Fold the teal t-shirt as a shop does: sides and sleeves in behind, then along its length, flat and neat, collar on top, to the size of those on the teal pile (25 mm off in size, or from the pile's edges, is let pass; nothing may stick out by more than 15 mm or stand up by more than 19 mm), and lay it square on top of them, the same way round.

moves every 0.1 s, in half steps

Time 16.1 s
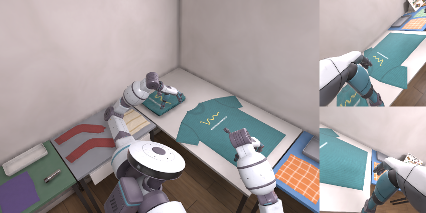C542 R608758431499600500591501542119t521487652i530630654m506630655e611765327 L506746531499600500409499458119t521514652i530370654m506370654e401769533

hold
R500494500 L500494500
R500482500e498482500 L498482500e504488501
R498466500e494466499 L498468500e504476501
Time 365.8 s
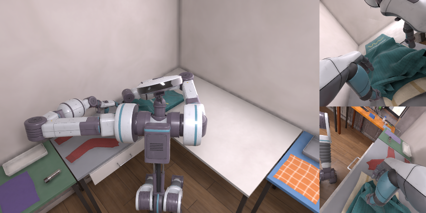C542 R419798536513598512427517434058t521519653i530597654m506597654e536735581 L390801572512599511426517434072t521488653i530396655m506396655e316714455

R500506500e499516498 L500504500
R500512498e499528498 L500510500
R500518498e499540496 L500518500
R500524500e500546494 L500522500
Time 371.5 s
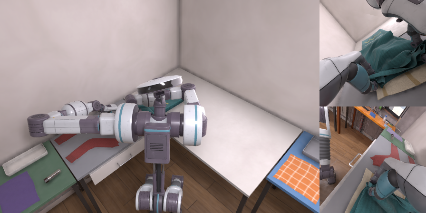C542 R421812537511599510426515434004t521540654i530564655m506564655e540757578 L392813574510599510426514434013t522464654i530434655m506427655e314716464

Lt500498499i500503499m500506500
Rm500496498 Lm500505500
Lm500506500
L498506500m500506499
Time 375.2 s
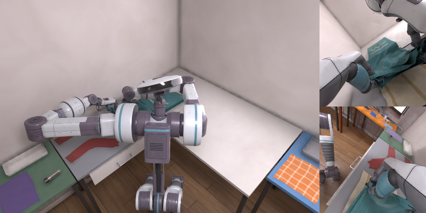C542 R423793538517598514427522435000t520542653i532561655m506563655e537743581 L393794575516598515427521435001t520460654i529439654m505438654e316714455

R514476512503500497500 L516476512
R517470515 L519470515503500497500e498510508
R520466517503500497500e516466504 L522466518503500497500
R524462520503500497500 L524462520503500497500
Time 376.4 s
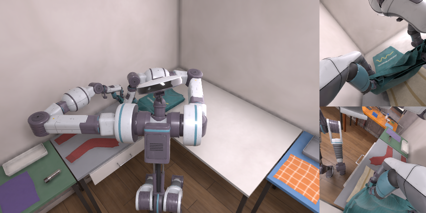C542 R438771550521596518429528436000t520542653i532561655m506563655e551729581 L408772588520596518428527436001t520460654i529439654m505438654e314718469

R529462524498500501500e534482496 L531462524500500500500
R531464524498500501500e536484495 L531462524
R531464524498500501500e536488495 L533462525498500501500
R531464526498500501500 L533464525497500503500
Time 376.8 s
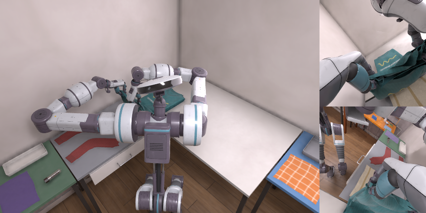C542 R444763555519597517428525435000t520542653i532561655m506563655e558725580 L415764593520597517428526436001t520460654i529439654m505438654e314721479

R531466526498500501500 L533464525497500503500
R531464526497502503500 L533464527497500503500
R531466524495500503500 L533464525497500503500
R531466524495500503500 L533466525497500503500
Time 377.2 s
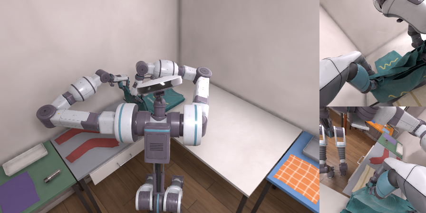C542 R451756561516598514427522435000t520542653i532561655m506563655e565725579 L422757598517597515427522435001t520460654i529439654m505438654e315725492

R531468524497500503500 L531466524497500505500
R533468525497500503500 L531468524497500505500
R533470525495500503500 L535470525497500505500
R533470525495500505500 L537470526497500505500
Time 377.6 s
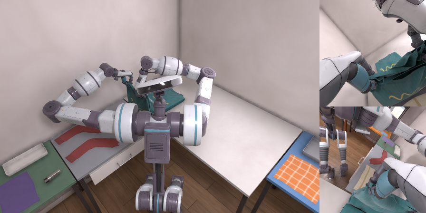C542 R458749566513598512427518434000t520543653i532561655m506563655e572725577 L428750603514598512427518435001t520460654i529439654m505438654e319728507

R533470525495500505500e533498490 L534470527494500507500e526500577
R533472527494502507500e532496489 L535472525494500509500
R531470524492500506500 L534468523494498509500
R530472522492500506500 L532470522494500509500
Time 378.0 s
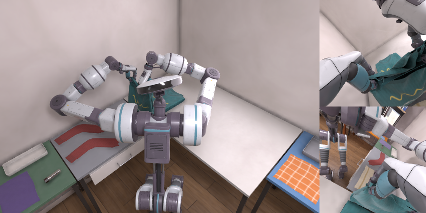C542 R464743571508599507426511434000t520543653i532561655m506563655e579725575 L435744608508599508426511434001t520460654i529439654m505438654e325728522

R526470521492500506500 L528468521494500509500
R522470520492500506500 L526470521492500508500
R520470517492500506500 L522470518492500508500
R517472515494500507500 L517474515494500509500
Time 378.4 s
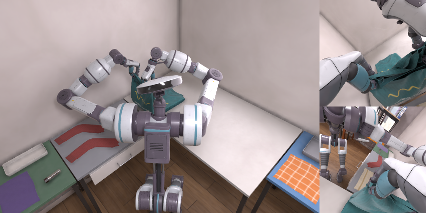C542 R469737575503600501426503433000t520543653i532561655m506563655e582726573 L440738612503600502426503433001t520460654i529439654m505438654e332727535

R514478512494500507500 L514476510496500507500
R509482506495500505500 L511480507497500505500
R507486506497500503500 L507486506497500505500
R503490503497500503500 L505490505497500503500
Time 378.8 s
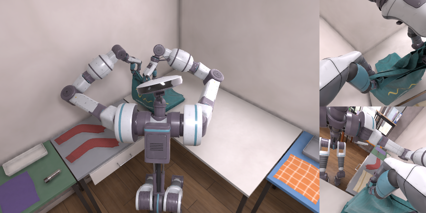C542 R471733576499600498426498433000t520543653i532561655m506563655e584727573 L442734614498600499425498433001t520460654i529439654m505438654e336725542

L503496503498500501500
R502498500 L502498500
hold
R500500500
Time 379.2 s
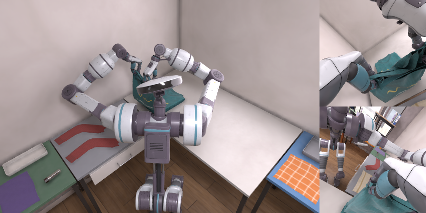C542 R472732577498600497426496433000t520543653i532561655m506563655e584728573 L443733615497600498425496433001t520460654i529439654m505438654e337725543

hold
hold
hold
hold
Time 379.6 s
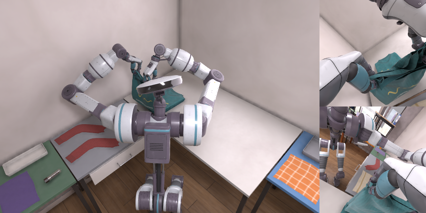C542 R472732577498600497426497433000t520543653i532561655m506563655e584728573 L443733615497600498425497433001t520460654i529439654m505438654e337725543

hold
hold
hold
hold
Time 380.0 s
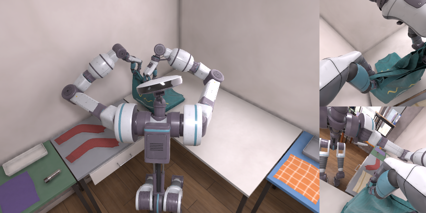C542 R472732577498600497426497433000t520543653i532561655m506563655e584728573 L443733614497600498425497433001t520460654i529439654m505438654e337725543

hold
hold
hold
hold
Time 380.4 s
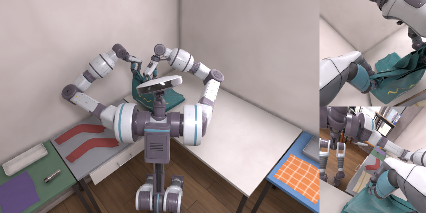C542 R472732577498600497426497433000t520543653i532561655m506563655e584728573 L443733614497600498425497433001t520460654i529439654m505438654e337725543

hold
hold
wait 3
R499496498 L499496498
R499492496 L499492496
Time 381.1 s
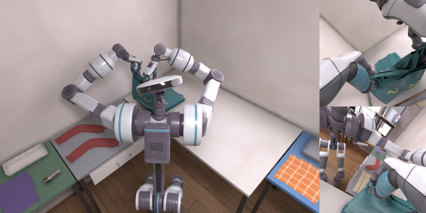C542 R472732577498600497426497433000t520543653i532561655m506563655e584728573 L443733614497600498425496433001t520460654i529439654m505438654e337725543

R498488493e500486500 L498488493
R496488491 L496488491
R495490488 L495490486
R493496486 L493496486
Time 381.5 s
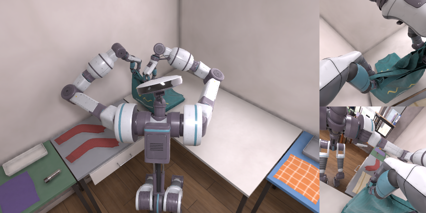C542 R471730575498600497426497433000t520543653i532561655m506563655e584725573 L442731613498600498426497433001t520460654i529439654m505438654e336724542

R494500484500500502500 L493500486498500501500
R493502486 L493502486
R494502490498500501500 L495502488
R496502493498500501500 L494504492500500502500
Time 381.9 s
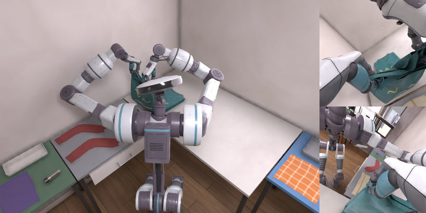C542 R469730572497600497426496433000t520543653i532561655m506563655e584726573 L441731610497600497426496433001t520460654i529439654m505438654e335724540

R497502495
hold
hold
hold
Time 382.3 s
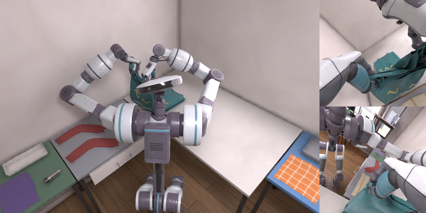C542 R469730571497600496426495433000t520543653i532561655m506563655e584727573 L440732609496600497426495433001t520460654i529439654m505438654e335724540

hold
hold
hold
hold
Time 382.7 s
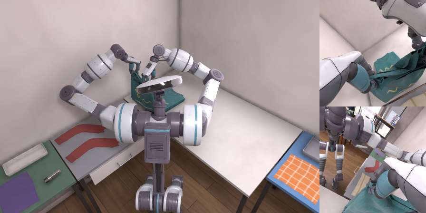C542 R469730571497600496426495433000t520543653i532561655m506563655e584727573 L440732609496600497426495433001t520460654i529439654m505438654e335724540

hold
hold
hold
hold
hold
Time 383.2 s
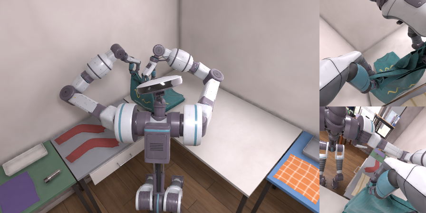C542 R469730571497600496426495433000t520543653i532561655m506563655e584727573 L440732609496600497426495433001t520460654i529439654m505438654e335724540

R500506500 L500504500
R500512500 L500512500
R502518500 L502518500500500502500
R503522503500500502500 L503522503
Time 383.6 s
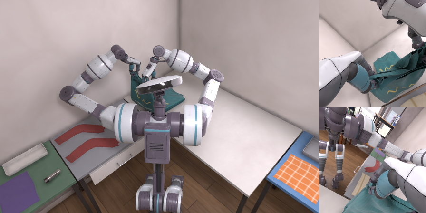C542 R469732571497600496426495433000t520543653i532561655m506563655e584728573 L440734609496600497426495433001t520460654i529439654m505438654e335725540

R505526503 L505526503498500501500e500502500
R509526506497500503500 L507528506497500503500e503502505
R515524514495500505500e519524490 L515526514497500505500e513502522
R523524522492500506500 L523526522494500507500e526500535
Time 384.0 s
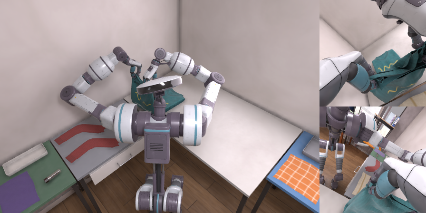C542 R471738573494600494426492433000t520543653i532561655m506563655e587733572 L442740611493600495426492434001t520460654i529439654m505438654e336726542

R532520529491500510500 L532520529492500508500e537498548
R535520531491500510500 L535520531489500510500
R535520531491500510500 L535520531491500510500
R534516531491500510500 L534516531493500511500
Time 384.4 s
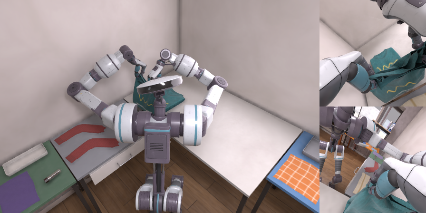C542 R477742579487598488427482434000t520543653i532561655m506563655e592741568 L449744617487598488426482435001t520460654i529439654m505439654e344726552

R532518529492500508500 L532516529493500511500
R532516529492500508500 L532514529493500511500
R532514529492500508500 L532516530493500511500
R534516531492500508500e518518486 L532518530492500508500
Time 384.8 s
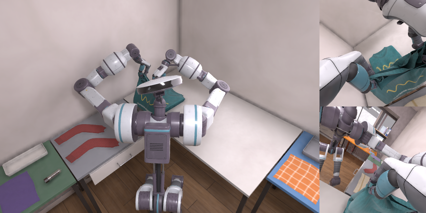C542 R484745585480596482428473436000t520543653i532561655m506563655e596747565 L455747622480596482428473436001t520460654i529440654m505439654e354725562

R532516530492500506500 L532518529492500508500
R532518530492500506500 L532518529494500509500
R530518528492500506500 L532520529494500509500
R530518528494500509500 L532520529494500509500
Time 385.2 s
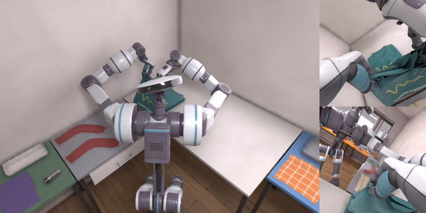C542 R490749591475594476430465437000t520543653i532561655m506563655e599751563 L461751628474594477430465438001t520460654i529440654m505439654e364725570

R530522528494500507500 L530522528494500509500e544494529
R530524528494500507500 L530522528494500507500e543494527
R529524526492500506500 L528522528496500507500
R529524526492500506500 L529526526496500509500
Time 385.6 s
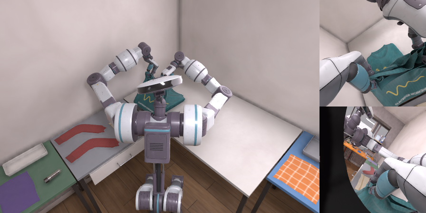C542 R497753596469591472432458439000t520543653i532561655m506563655e601756560 L468756634469591472432458440001t520460654i529440654m505439654e373724576

R530524528494500507500 L529526526494500509500
R528526528494500507500 L531526526494500507500
R529528526494500507500e506514493 L529528526494500507500
R527528525495500505500e506512493 L527528525496500507500
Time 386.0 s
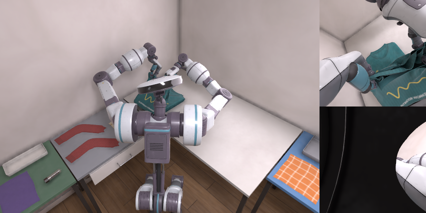C542 R502759602464588468435452442000t520543653i532562655m506563655e601760559 L473762639464588467435452442001t520460654i529440654m505439654e383725581

R527528523495500505500t504528490e503512495 L525528525497500505500
R525528523495500505500 L527528525497500505500
R525530523497500505500 L525532523497500505500
R525530525497500505500 L525532523497500505500
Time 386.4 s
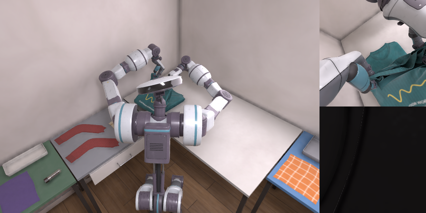C542 R508765607461585464437447443000t520543653i532562655m506563655e601763558 L479768644461585465437447443001t520460654i529440654m505439654e392727585

R525530523495500503500 L523532522497500505500e540500514
R523532522495500503500 L523532522497500505500
R524534520497500503500 L523532522497500505500
R521534522497500503500 L524536520497500503500
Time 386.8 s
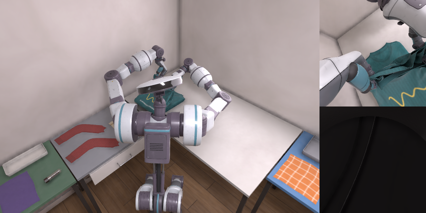C542 R513771611458582462439443445000t520543653i532562655m506563655e600766557 L483775649457582462439443445001t520460654i529440654m505439654e401728588

R521534522497500503500 L521536522497500503500
R520536519497500503500e494506500 L519534521497500503500
R518534517497500503500e494506500 L518532519499500504500
R517528515e493504502 L517528515499500504500
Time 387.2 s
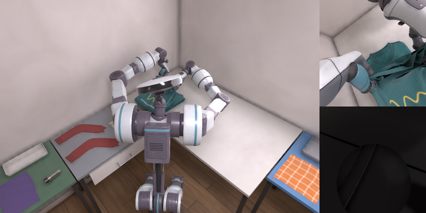C542 R517778615455580460440440447000t520543653i532562655m506563655e599768557 L488782653456580459441440446001t520460654i529440654m505439654e409731590

R513524514498500501500e493504502 L514524512
R512518511 L510520511500502502500
R508514508 L508516508
R505510505 L507510504
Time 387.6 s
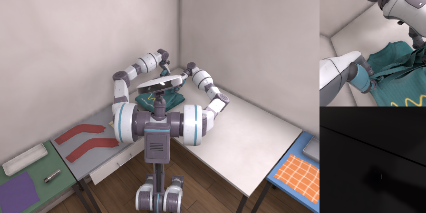C542 R520783618455579459441439448000t520543653i532562655m506563655e597769558 L490787655454579459441438448001t520460654i529440654m505439654e414732591

L501504502
hold
hold
R500500500
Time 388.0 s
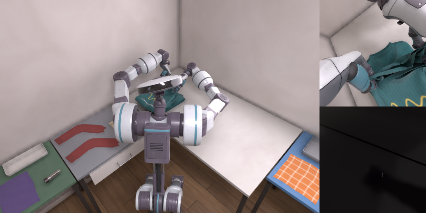C542 R520783618455579459441439448000t520543653i532562655m506563655e597769558 L490787655454579459441438447001t520460654i529440654m505439654e415733591

hold
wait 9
R500500500500500502500
R502500500 L502500500
R503504503 L503504503
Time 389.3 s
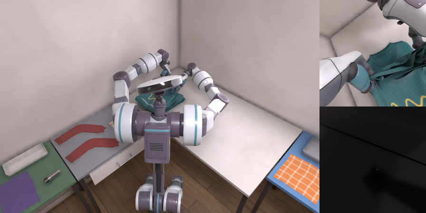C542 R520784618454579459441438448000t520543653i532562655m506563655e597770558 L490787655454579459441439447001t520460654i529440654m505439654e415733591

R505508505 L507508506498500501500
R506512508 L508512508
R510514509498500501500 L510514509
R512516511 L512516511500500502500
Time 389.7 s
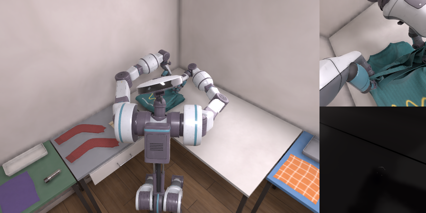C542 R522786620454578458442437448000t520544653i532562655m506563655e596770558 L492790657454578458442438448001t520460654i529440654m505439654e418734591

R513520514498498501500 L513520514499500504500
R517524516 L517524516
R520526517500500502500 L520528517500500502500
R520526517 L520528517
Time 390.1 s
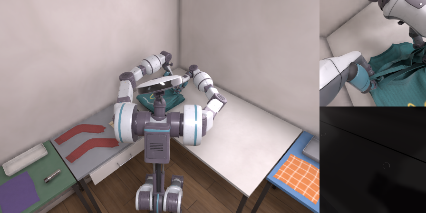C542 R525790623453577457443436449000t520544653i532562655m506563655e593771559 L495794660452577457443436449001t520460654i529440654m505439654e426735592

R518526517 L520526517
R518526517e489490510 L518524517
R517524516e495480511 L517524516500500500500
R517520515e499474514 L515522514
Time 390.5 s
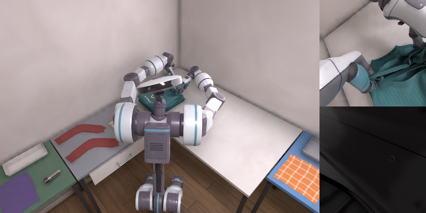C542 R529796627452577457443436449000t520544653i532562655m506563655e591769561 L499800664452576457443436449001t520460654i529440654m505439654e434737592

R516518512e499476512 L514520512
R514516510500500500500e500476510 L512514511
R510512509e498480510 L510512509
R509508506e498486508 L509508506
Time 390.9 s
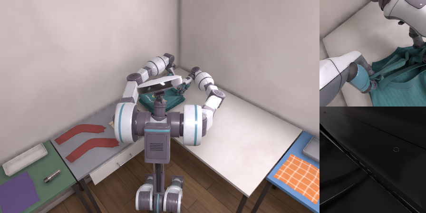C542 R531799629452576457443435449000t520544653i532562655m506563655e591765563 L502803666452577457443436449001t520460654i529440654m505439654e439738592

R505504505500500498500e499490504 L505506503
Re500494502 L501502502
R500502500
hold
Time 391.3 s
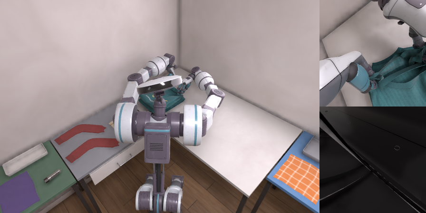C542 R532800629453577457443436449000t520544653i532562655m506563655e590763564 L502804666452577457443436449001t520460654i529440654m505439654e441739591

hold
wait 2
R502500500t504526491i496484493m500492495 Lt504471490i499515493m501507496
Rt503513496i498497498m500502498 L501500502t503484495i500501499m501496499
R503500503t502495499i499514500m500510498 L503500503t502501499i502484501m501484501
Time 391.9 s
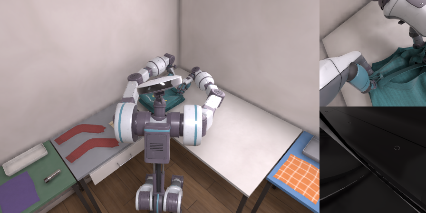C542 R532800629453577457443436449001t519545653i529565655m506567654e591764564 L502804666452577457443436449003t520458653i528435655m505435654e441739591

R503500505502500499500t503486500i501521500m501517500 L503498503502500499500t502511500i503479501m501481501
R505500505503500497500t502483501i500519500m500515500 L505498503503500497500t501514500i501479499m500485499
R505498505503500495500t501489501i500513500m500514501 L505498505503500495500t500510500i500487499m500488500
R505498505503500495500t500497500i500504499m500507500 L507500506503500495500t500503500i500495499m500494500
